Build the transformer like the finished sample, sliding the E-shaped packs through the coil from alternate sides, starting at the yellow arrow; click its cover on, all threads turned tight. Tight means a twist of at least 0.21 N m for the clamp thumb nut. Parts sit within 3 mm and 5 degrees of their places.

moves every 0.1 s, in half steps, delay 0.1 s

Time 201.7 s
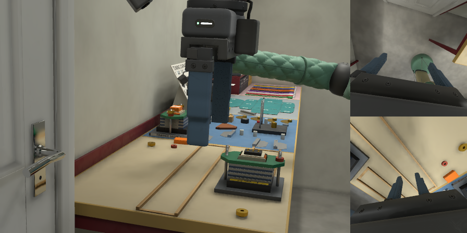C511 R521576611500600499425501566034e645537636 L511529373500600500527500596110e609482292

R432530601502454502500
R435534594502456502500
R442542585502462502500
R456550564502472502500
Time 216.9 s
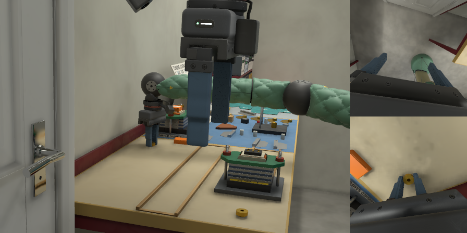C511 R480605642500600500450500414026e605552617 L511529373500600500527500596110e609482292

R507448493500498500500
R513434482500494500500
R525430459500488500500
R541432434500482500500
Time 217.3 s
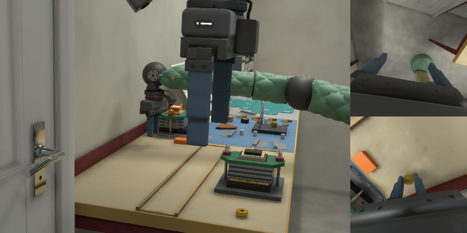C511 R482594639500600500452500412026e607548617 L511529373500600500527500596110e609482292

R554438414498476500500e543476525
R560448400498470500500e545480525
R563454394498468500500e540484522
R565460392498468498500
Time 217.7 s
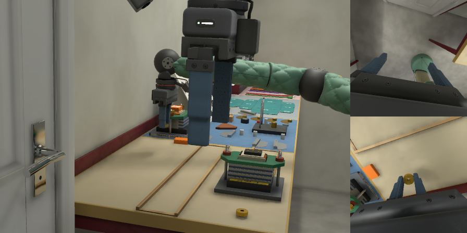C511 R493583621499600501470500405026e619542624 L511529373500600500527500596110e609482292

R566464389498468498500
R566468389498468498500
R567470391498468498500
R566472389500468498500
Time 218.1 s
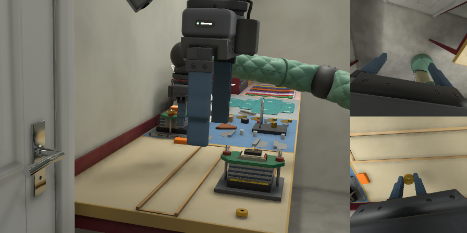C511 R507576598500600500492500400026e628539629 L511529373500600500527500596110e609482292

R566474387500468500500e509492503
R566476387498468500500e506490501
R568478387498466498500e500490498
R568482389498466498500e493492495
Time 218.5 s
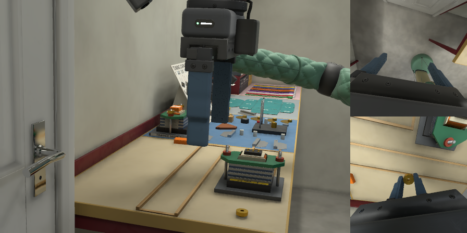C511 R521571575499600500515501401026e633537631 L511529373500600500527500596110e609482292

R563488394498468498500e489494494
R557496407498472498500
R546508427500480498500
R534520448500486500500
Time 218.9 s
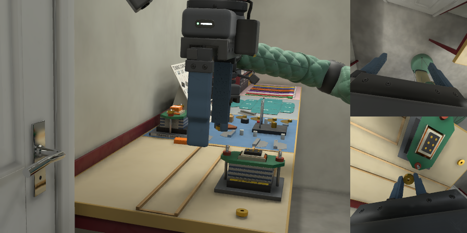C511 R533569556500600500535500406026e633535631 L511529373500600500527500596110e609482292

R519528470498490500500
R510528488
R504516499
hold
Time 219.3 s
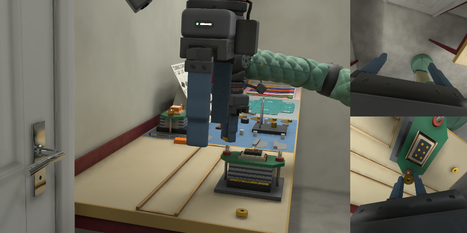C511 R537575549500600500542500409026e632538631 L511529373500600500527500596110e609482293

hold
hold
R502498500
hold
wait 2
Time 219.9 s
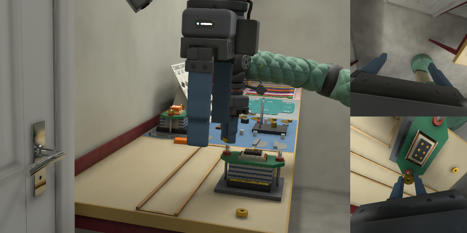C511 R537575548500600500542500409026e632538631 L511529373500600500527500596110e609482292

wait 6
R503498504
hold
hold
hold
R502502502
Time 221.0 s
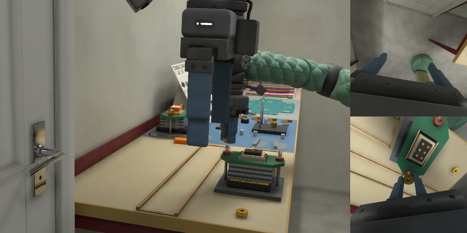C511 R537576549500600500542500409026e632538631 L511529373500600500527500596110e609482292

R502506502502500500500
R504508501
R504508501
R502510502
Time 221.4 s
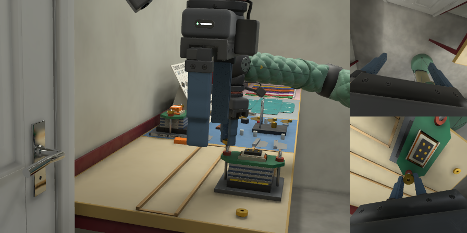C511 R537577549500600501542500409026e632539631 L511529373500600500527500596110e609482292

R502512502
R502514502e496502499
R502512502
R502506502
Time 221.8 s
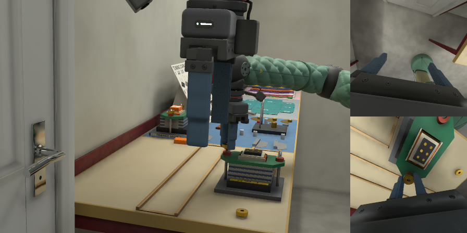C511 R537580549500600500542500409026e632539631 L511529373500600500527500596110e609482292

hold
hold
R502498502500546500500
R502498502500590500500
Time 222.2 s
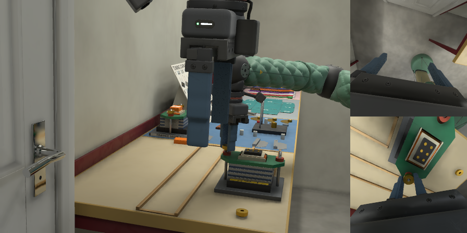C511 R537581549500600500539500408026e632539631 L511529373500600500527500596110e609482293

R502498502500610500500e495490497
R502498502500612500500
R502498502500612500500e497486496
R502498502500610500500
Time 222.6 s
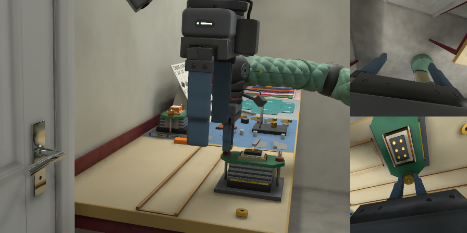C511 R537581549500600500471500404026e633538631 L511529373500600500527500596110e609482292

R502498502500610500500e495488495
R502498502500610500500
R502498502500610500500e495486495
R502498502500610500500
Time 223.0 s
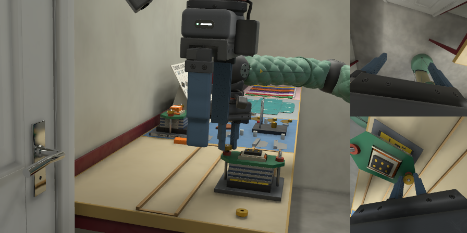C511 R537581549500600500406500465026e633535631 L511529373500600500527500596110e609482293

R502498502500610500500
R502498502500612500500e495486495
R502498502500610500500
R502498502500610500500
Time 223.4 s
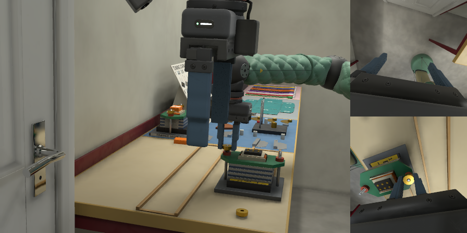C511 R537581549500600500406500535026e634532630 L511529373500600500527500596110e609482293

R502498502500610500500e493488493
R502498502500612500500
R502498502500612500500e495482493
R502498502500608500500
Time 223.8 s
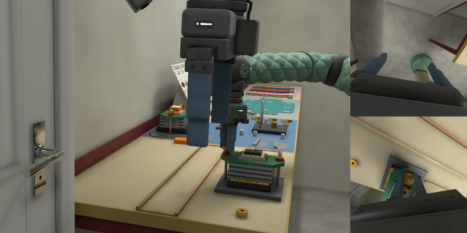C511 R537581549500600500471500596026e635529630 L511529373500600500527500596110e609482292

R502498502500610500500e495484493
R503498504500610500500
R502498502500610500500e495484493
R502498502500612500500
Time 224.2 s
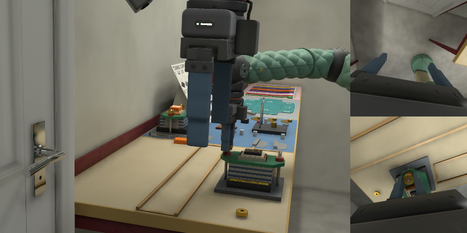C511 R537581549500600500549500587026e635525629 L511529373500600500527500596110e609482293

R502498502500610500500e495482493
R502498502500610500500
R502498502500608500500e497482492
R502498502500612500500
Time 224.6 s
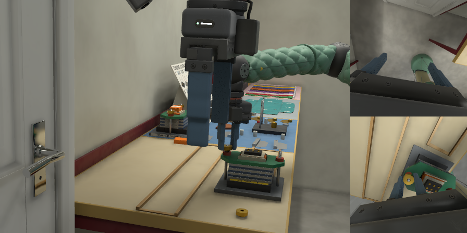C511 R537581549500600500597500524026e636521628 L511529373500600500527500596110e609482293

R504498501500612500500
R504498501500602500500e497482492
R502496502500564500500
R502496502500524500500
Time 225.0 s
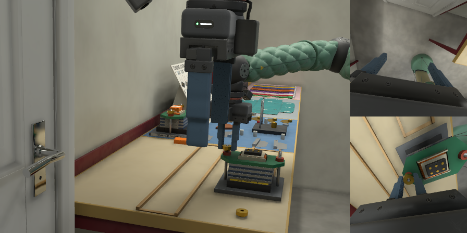C511 R537581549500600500587500451026e637517627 L511529373500600500527500596110e609482293

hold
hold
R502498502500500500510
hold
hold
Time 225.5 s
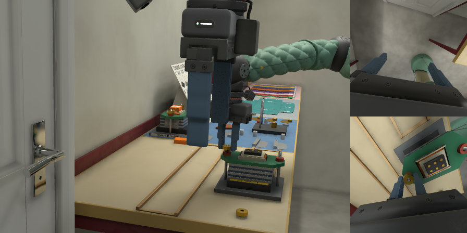C511 R537581549500600500585500447027e637516626 L511529373500600500527500596110e609482293

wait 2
R502496500
R502496500500476500500
R502498500500432500500
R502500502498400500500e489522504
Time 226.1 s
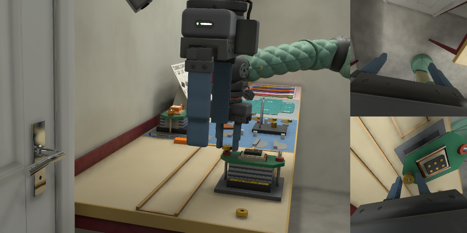C511 R537581549500600500588500452036e637516626 L511529373500600500527500596110e609482293

R502498502498392500500
R502496502500388502500
R504498499500388502500e488518500
R502498500500388500500
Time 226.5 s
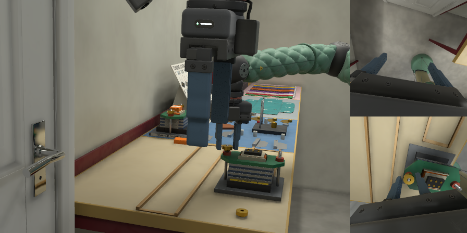C511 R537581549500600500596500527036e636521628 L511529373500600500527500596110e609482292

R502498502500388500500
R502498502500390500500e488522502
R502498502500390500500
R502496500498388500500e488518500
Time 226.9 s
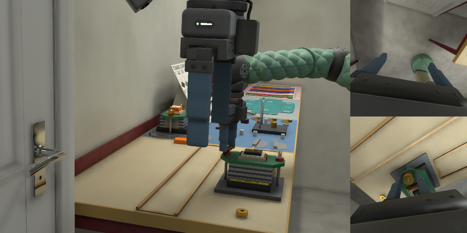C511 R537581549500600500554500584036e635525629 L511529373500600500527500596110e609482292

R504500501498388500500
R502498502500388502500e492516501
R502498502500390500500
R502496500500386500500
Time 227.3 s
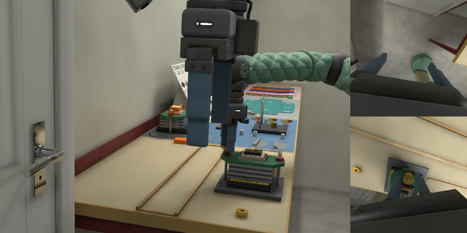C511 R537581549500600500466500594036e635528630 L511529373500600500527500596110e609482292

R502498500500388500500e488520500
R502498502500388500500
R502498502500390500500e490514500
R504498501498386500500
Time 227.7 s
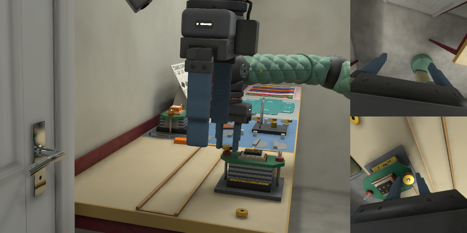C511 R537581549500600500408500540036e634532630 L511529373500600500527500596110e609482293

R504498501498388500500
R502498502500388500500e490516500
R500498502500390500500
R502498500500390500500e489512498
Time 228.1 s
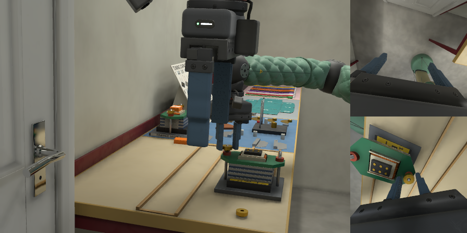C511 R537581549500600500409500458036e633535631 L511529373500600500527500596110e609482292

R502498500500388500500
R502496500500388502500
R502498502500390500500e492512499
R504498501500390500500
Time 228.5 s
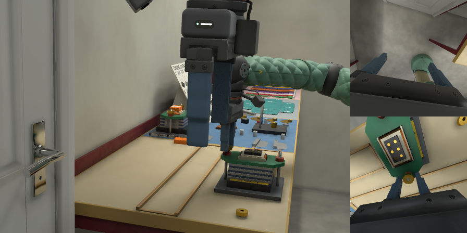C511 R537581549500600500469500405036e632538631 L511529373500600500527500596110e609482293

R502496502500390500500
R502498502500412500500e489512498
R502498502500456500500
hold
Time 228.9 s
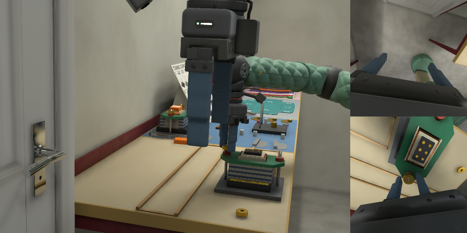C511 R537581549500600500542500409036e632540631 L511529373500600500527500596110e609482293

hold
R502498500500500500463
hold
hold
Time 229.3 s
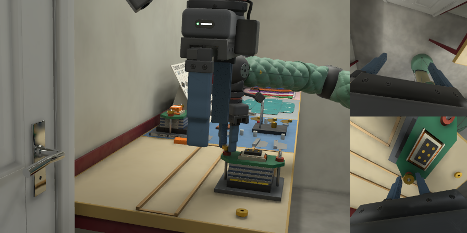C511 R537581549500600500547500411036e632540631 L511529373500600500527500596110e609482292

hold
R502498502500524500500
R502498502500564500500
R502498502500594500500e495492497
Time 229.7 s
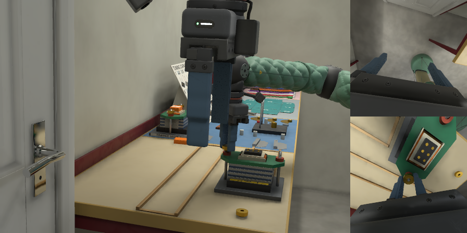C511 R537581549500600500541500409026e632540631 L511529373500600500527500596110e609482292

R502498502500604500500
R502498502500606502500
R502498502500604500500e497488496
R502498502500604500500
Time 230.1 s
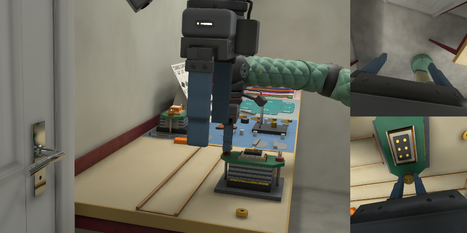C511 R537581549500600500470500405026e632538631 L511529373500600500527500596110e609482292

R502498502500606500500
R502498502500606500500e495486495
R502498502500604500500
R502498502500606500500
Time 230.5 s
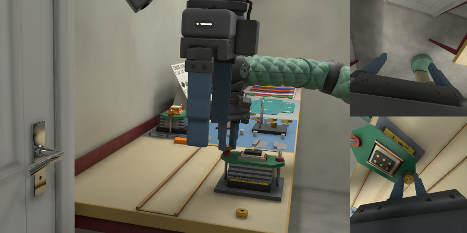C511 R537581549500600500412500453026e633535631 L511529373500600500527500596110e609482293

R502498502500604500500e495488495
R502498502500606500500
R502498502500606500500
R502496502500606500500e495488495
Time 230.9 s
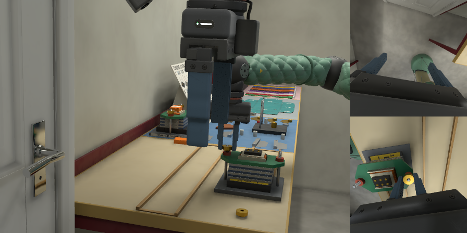C511 R537581549500600500404500527026e634532630 L511529373500600500527500596110e609482293

R502496502500604500500
R502496502500604500500
R502496502500606500500e495484493
R502496502500606500500
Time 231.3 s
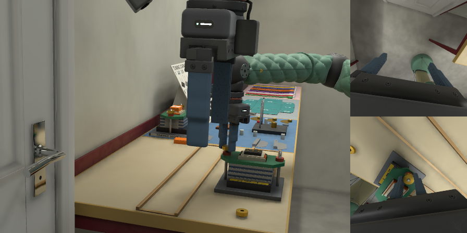C511 R537581549500600500451500587026e635530630 L511529373500600500527500596110e609482293

R502496502500604500500
R502496502500606498500e493484493
R502496502500606498500
R502496502500606500500
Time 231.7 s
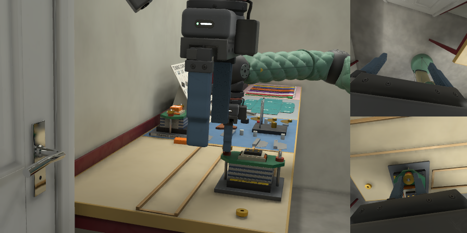C511 R537581549500600500525500597026e635526629 L511529373500600500527500596110e609482293

R502496502500604500500e495484493
R502496502500604500500
R502496502500604500500
R502496502500604500500e494482491
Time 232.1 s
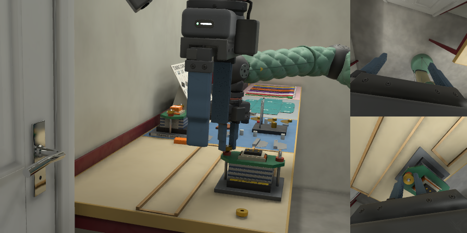C511 R537581549500600500587500550026e636522628 L511529373500600500527500596110e609482292

R502496502500606500500
R502496502500604500500
R502496502500604500500e492478489
R502496502500582500500
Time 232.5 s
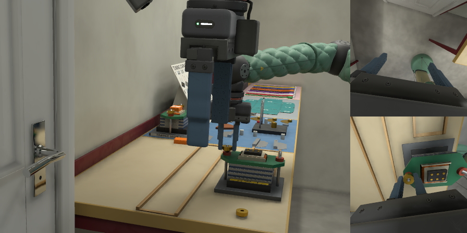C511 R537581549500600500597500476026e637519627 L511529373500600500527500596110e609482293

R502496502500542500500
hold
hold
R502496502500500500510
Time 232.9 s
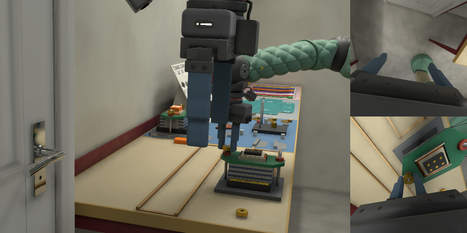C511 R537581549500600500582500442026e637516627 L511529373500600500527500596110e609482292

hold
hold
hold
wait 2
R502500500500492500500
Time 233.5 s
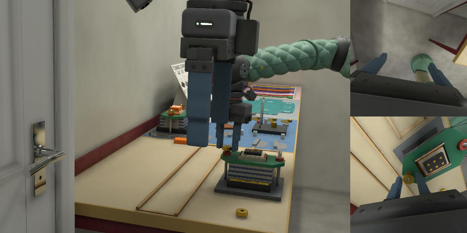C511 R537581549500600500581500442036e637516626 L511529373500600500527500596110e609482292

R502500500500454500500
R502498502500414500500
R502498502500394500500e488520502
R502498502500388500500
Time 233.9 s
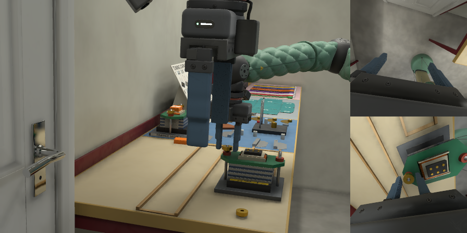C511 R537581549500600500596500470036e636518627 L511529373500600500527500596110e609482292

R504496501500390500500
R504498501500390500500e488522502
R502498500500388500500
R502498500500388500500e488516500
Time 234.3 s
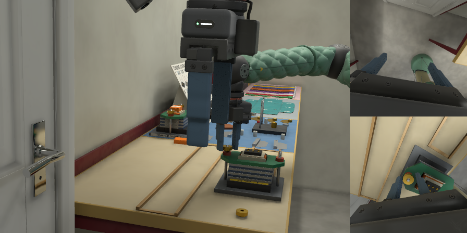C511 R537581549500600500587500550036e636522628 L511529373500600500527500596110e609482292

R502500502498388500500
R502498502498388500500
R502498502500388502500e490520502
R502498502500390502500
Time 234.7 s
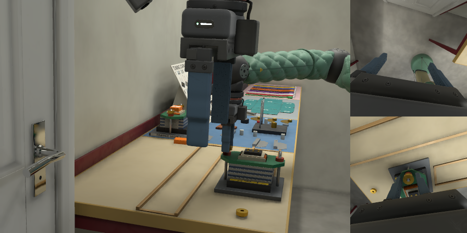C511 R537581549500600500521500598036e635526629 L511529373500600500527500596110e609482292

R502496500500390500500e488518500
R502498502500390500500
R502496502500388500500e490514500
R504498501500388500500
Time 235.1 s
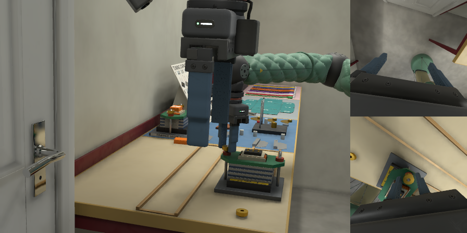C511 R537581549500600500443500582036e634530630 L511529373500600500527500596110e609482292

R502498500500390500500e490516500
R502500502500390500500
R502498502500390500500e490516500
R502498502500390500500
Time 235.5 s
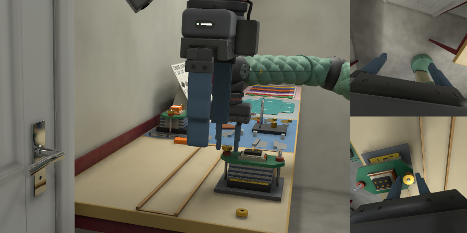C511 R537581549500600500401500514036e634533630 L511529373500600500527500596110e609482293

R502496500500388500500e490514500
R502498500500388500500
R502498502500390500500e489514498
R502498502500388500500
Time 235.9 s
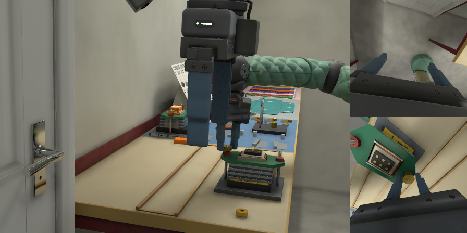C511 R537581549500600500422500438036e633536631 L511529373500600500527500596110e609482292

R502496502500390500500
R504498501500388500500e489514498
R502498502500388500500
R502496500500396500500
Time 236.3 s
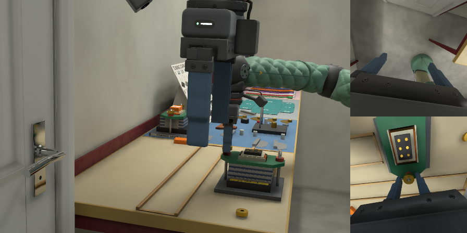C511 R537581549500600500493500400036e633539631 L511529373500600500527500596110e609482293

R502498500500434500500
hold
R502498502500496500500
R502498502500500500464
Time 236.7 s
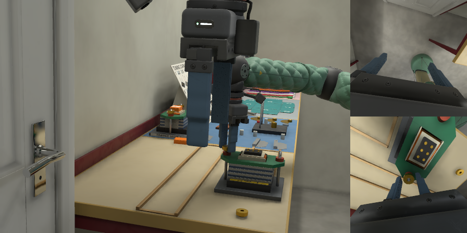C511 R537581549500600500542500409036e632541631 L511529373500600500527500596110e609482292

hold
hold
R502498502
R502498502500508500500e495492497
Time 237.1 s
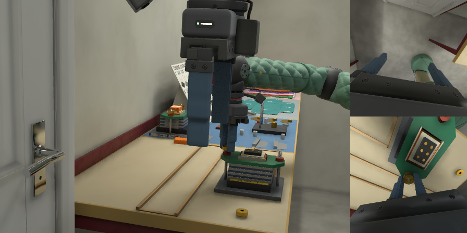C511 R537581549500600500542500409026e632541631 L511529373500600500527500596110e609482292

R502498502500546500500
R502498502500586500500
R502498502500608500500e495492497
R502498502500614500500
